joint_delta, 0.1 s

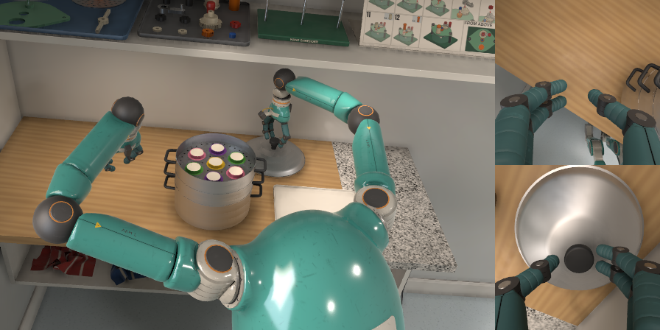R joints 118 64 -86 63 -77 91 -160, 632 -308 87, -1 0 -100, 100 8 -1, 45, tips 0 -32 145, 12 31 147, -12 31 147. L joints 132 90 -77 111 -82 88 -39, 527 280 238, 42 0 -91, -1 -100 0, 26, tips 0 22 146, 12 -21 147, -12 -21 147. Torso joints 391. Base. Camera -539 596 1097, 65 -45 -61, -50 -86 10

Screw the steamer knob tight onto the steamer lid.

R500500500500500500504498t500501500i500498500m500498500 L500500500500500500500501t500500500i500500500m500500500 B500500500
